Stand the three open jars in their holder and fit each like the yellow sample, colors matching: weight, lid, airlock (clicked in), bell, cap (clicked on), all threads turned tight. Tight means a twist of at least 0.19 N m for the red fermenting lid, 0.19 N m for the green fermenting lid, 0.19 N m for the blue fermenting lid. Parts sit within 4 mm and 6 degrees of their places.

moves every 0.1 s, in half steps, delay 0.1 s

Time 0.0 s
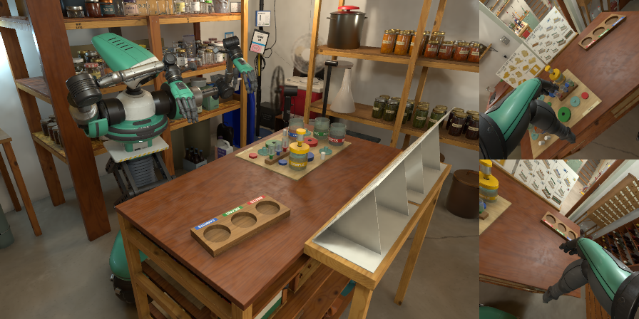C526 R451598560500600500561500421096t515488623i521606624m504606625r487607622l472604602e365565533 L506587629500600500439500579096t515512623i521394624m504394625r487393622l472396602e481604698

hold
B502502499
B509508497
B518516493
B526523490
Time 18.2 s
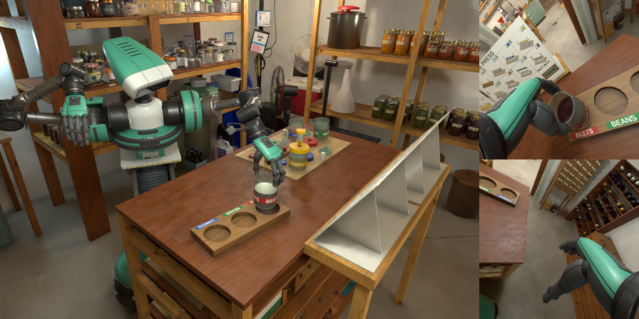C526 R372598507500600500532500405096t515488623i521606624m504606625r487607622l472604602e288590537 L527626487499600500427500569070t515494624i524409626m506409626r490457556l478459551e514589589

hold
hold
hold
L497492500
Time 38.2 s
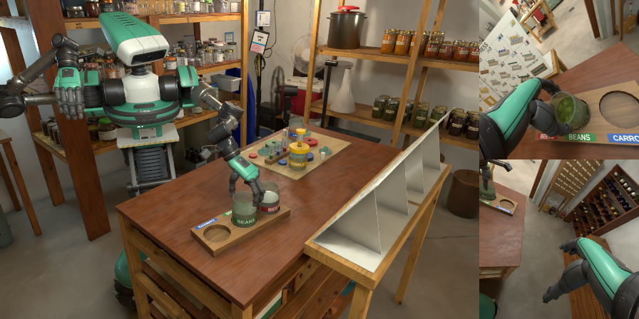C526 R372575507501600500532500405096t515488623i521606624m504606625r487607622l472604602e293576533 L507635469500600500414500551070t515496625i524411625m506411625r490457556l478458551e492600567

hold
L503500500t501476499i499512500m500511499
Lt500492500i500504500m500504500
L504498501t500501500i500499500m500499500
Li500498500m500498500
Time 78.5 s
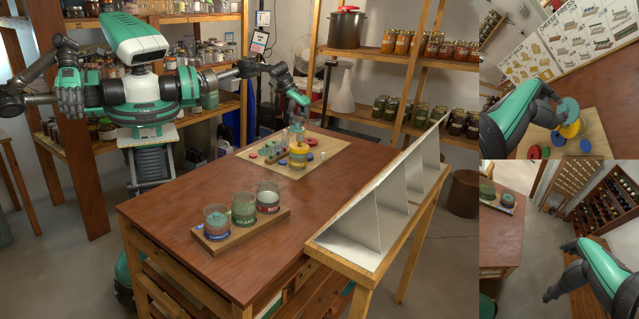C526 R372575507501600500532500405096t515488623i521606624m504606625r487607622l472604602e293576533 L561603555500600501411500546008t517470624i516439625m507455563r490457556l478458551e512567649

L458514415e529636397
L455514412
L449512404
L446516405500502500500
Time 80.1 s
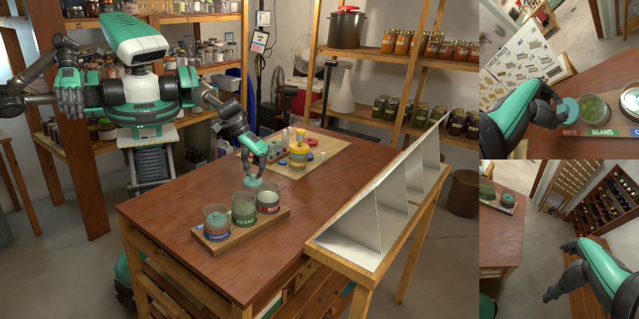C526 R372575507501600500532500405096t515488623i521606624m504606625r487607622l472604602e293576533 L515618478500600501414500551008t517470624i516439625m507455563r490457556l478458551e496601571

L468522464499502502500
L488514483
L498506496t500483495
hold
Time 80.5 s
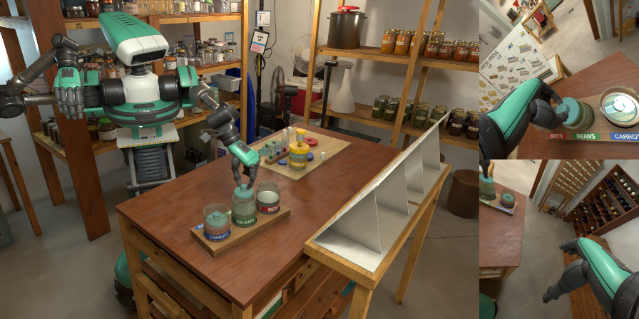C526 R371576507501600500532500405096t515488623i521606624m504606625r487607622l472604602e293576533 L507622469500600501414500551008t517470624i516439625m507455563r490457556l478458551e488600564

hold
L500504503
L499512504
L500518503
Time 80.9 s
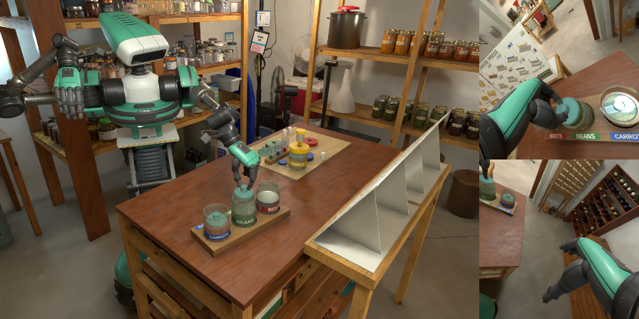C526 R371575507501600500532500405096t515488623i521606624m504606625r487607622l472604602e293576533 L507623469500600500414500552008t517470624i516439625m507455563r490457556l478458551e489600564

L502522501
L499532502
L499540502
L499538502
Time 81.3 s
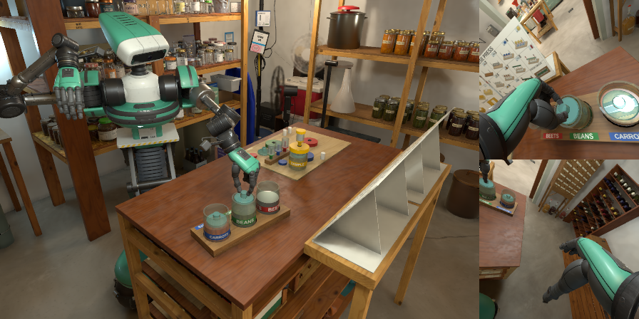C526 R372575507501600500532500405096t515488623i521606624m504606625r487607622l472604602e293576533 L507628469500600500414500552008t516470624i516439625m507455563r490457556l478458551e489603565

L500532500
L502522501
L500514503
L500506500
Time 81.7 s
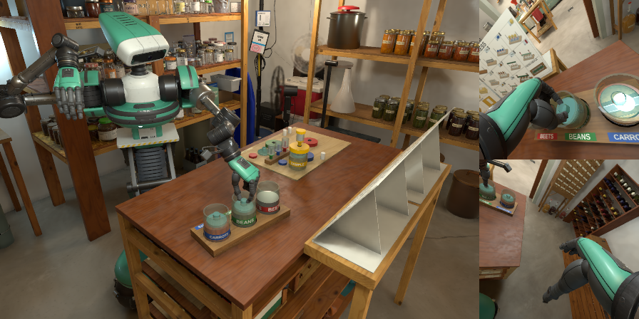C526 R372575507501600500532500405096t515488623i521606624m504606625r487607622l472604602e293576533 L507636469500600500414500552008t516470624i516439625m507455563r490457556l478458551e489606566

hold
hold
hold
L500500503t501487496i501511496
L499500504t500495499i500504499
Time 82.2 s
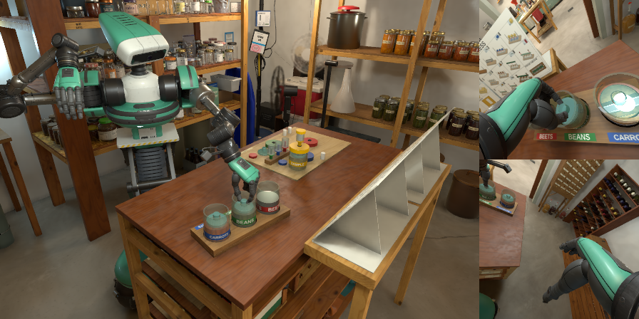C526 R371575507501600500532500405096t515488623i521606624m504606625r487607622l472604602e293576533 L507637469500600500414500552008t516470624i516439625m507455563r490457556l478458551e489607566

Lt500501500i500499500
Lt500502500
Lt500502500i500499500
L502498501t500502500i500498500
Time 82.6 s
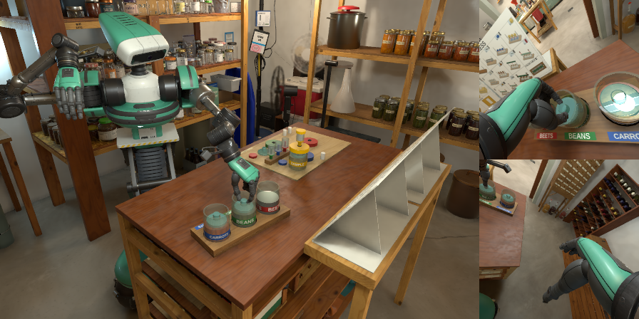C526 R371575507501600500532500405096t515488623i521606624m504606625r487607622l472604602e293576533 L507637470500600500414500552011t516472624i516437625m507455563r490457556l478458551e489607567

L500486500t500504500i500496500
L500470500
L500456500t500501500i500497500m500501505r500500503l500500502
L500450500t499500500i499498500m500502507r500502506l501502504
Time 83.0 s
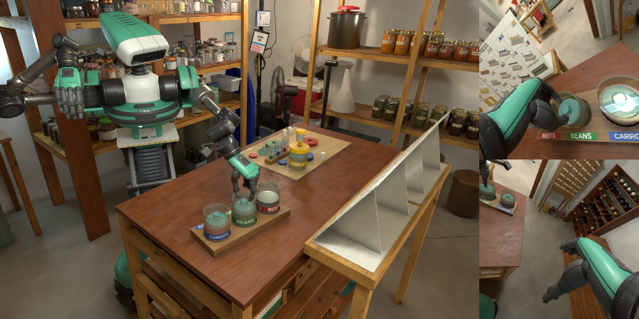C526 R372575507501600500532500405096t515488623i521606624m504606625r487607622l472604602e293576533 L507633470500600500414500552017t516476624i516433625m507455563r490457556l478458551e489606566

L500456500t499499500m500502507r500501504l501503506
L500466500m499500506r500502506l500502503
L500482500m499500502l500500502
Lm500500502l500500502
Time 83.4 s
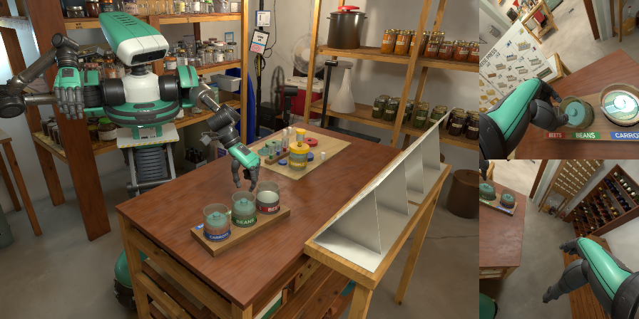C526 R371575507501600500532500405096t515488623i521606624m504606625r487607622l472604602e293576533 L507624470500600500414500552016t515475624i515432626m506457571r490459563l478460556e489602565

Lm500500502r500500502
hold
Lm500499502l501500501
hold
Ll501500501 B502496500
B508486500
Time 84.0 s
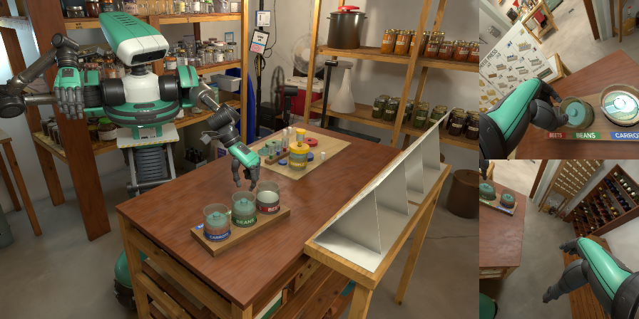C526 R371575507501600500532500405096t515488623i521606624m504606625r487607622l472604602e293576533 L507624470500600500414500552016t515475624i515431626m506457574r490460566l478460559e489602565

B516473500
B523462500
B526456499
B525457499
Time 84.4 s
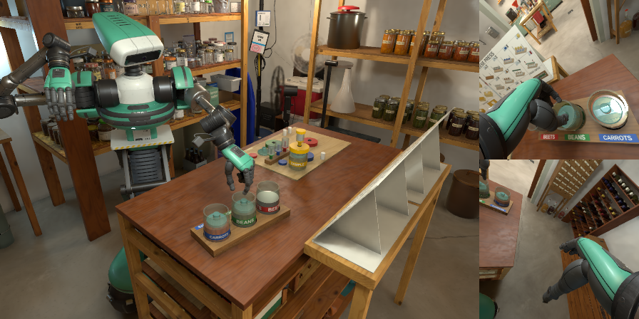C526 R365575499500600500532500405096t515488623i521606624m504606625r487607622l472604602e285576524 L500624462499600500414500552016t515475624i515432626m506456574r490460566l479460559e481602556

B521465500
B513478500
B505492500
hold
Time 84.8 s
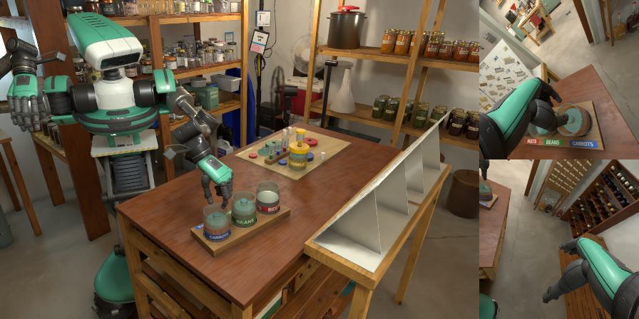C526 R351576483501600501532500405096t515488623i521606624m504606625r487607622l472604602e273576510 L486624446500600501414500552016t515475624i515432626m506456574r490460566l479460559e469602542

hold
hold
hold
hold
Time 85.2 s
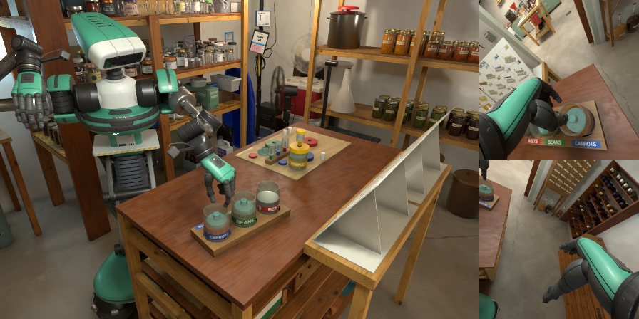C526 R353575485500600500532500405096t515488623i521606624m504606625r487607622l472604602e273576510 L488624448499600500414500552016t515475624i515432626m506456574r490460566l479460559e469602542

hold
hold
hold
hold
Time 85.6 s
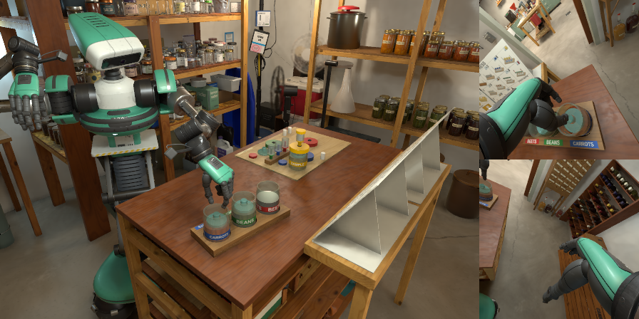C526 R351575484501600500532500405096t515488623i521606624m504606625r487607622l472604602e273576510 L487624447500600500414500552016t515475624i515432626m506456574r490460566l479460559e469602542

L505500519500494500500t500503500i500497500
L512500543500488500500t500505500i500495500
L520498570500482500500
L527500591500478500500
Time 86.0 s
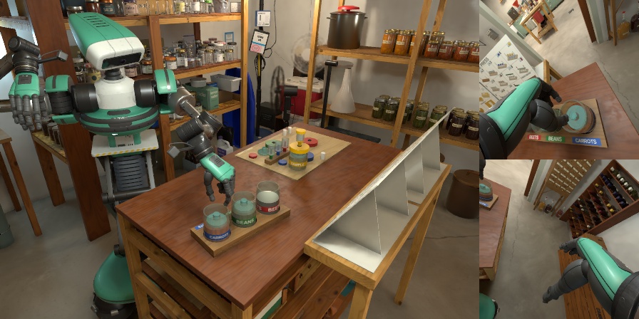C526 R351576484501600500532500405096t515488623i521606624m504606625r487607622l472604602e273576510 L488624450500600500413500549018t515476624i515430626m506456574r490460566l479460559e472604545

L531502602500474500500
L531502605501474498500
L529502604503474500500
L529504604502472501500e539510570
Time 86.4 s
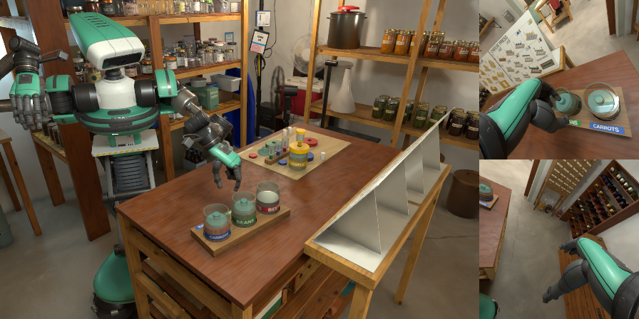C526 R352575484501600500532500405096t515488623i521606624m504606625r487607622l472604602e273576510 L494625472501600499405501531023t515480624i515427626m506456574r490460566l479460559e482611559

L531504602502474501500e550484582
L529506604502474501500e558456591
L528508605503472503500e552444594
L531508605503472503500e539448591
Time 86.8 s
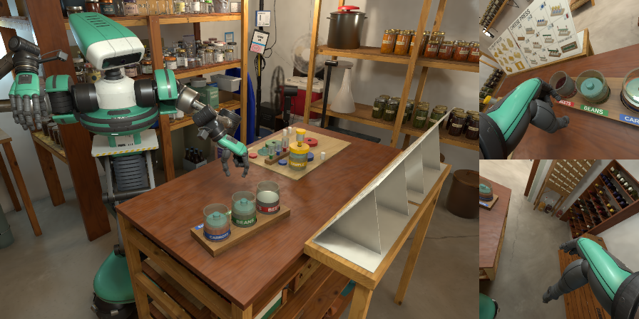C526 R352575484501600500532500405096t515488623i521606624m504606625r487607622l472604602e273576510 L501626494501600499401501512023t515480624i515427626m506456574r490460566l479460559e492608577

L529506604502474501500e527454591
L529508604502474501500e518456592
L529506604502472501500
L529506604502472501500
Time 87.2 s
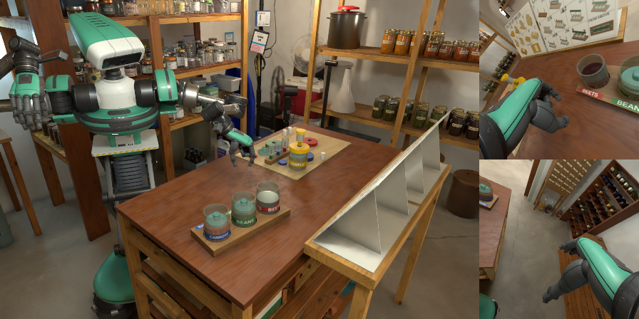C526 R352575484501600500532500405096t515488623i521606624m504606625r487607622l472604602e273576510 L507628517501600499400501492023t515480624i515427626m506456574r490460566l479460559e499598598

L529506604502474501500
L529506604502474501500
L529506604502472501500
L529506604502472501500
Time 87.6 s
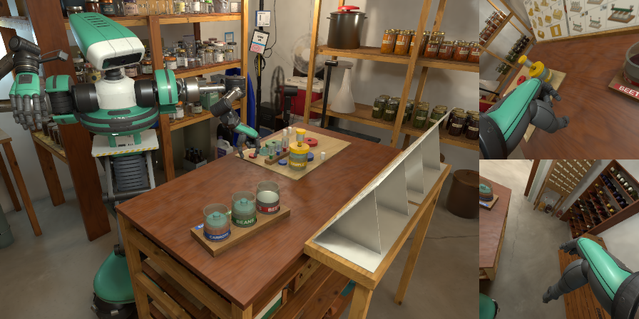C526 R352575484501600500532500405096t515488623i521606624m504606625r487607622l472604602e273576510 L513629537501600499403500474023t515480624i515427626m506456574r490460566l479460559e497580618

L529506601502474501500
L529506601502474501500e455440559
L531506602502474501500
L531506602502474501500
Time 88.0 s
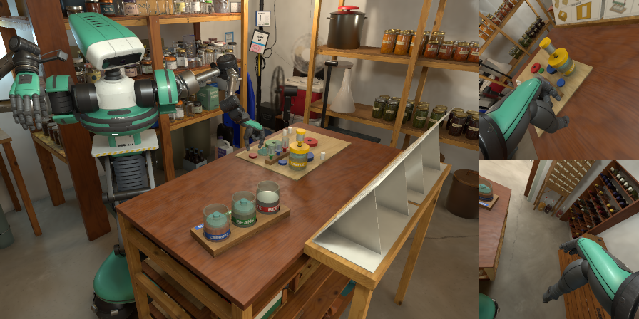C526 R351575484501600500532500405096t515488623i521606624m504606625r487607622l472604602e273576510 L519631559500600499411500455023t515480624i515427626m506456574r490460566l479460559e488562633

L529508601503474500500
L529514598501474498500
L528526595501474498500
L528540592500476500500
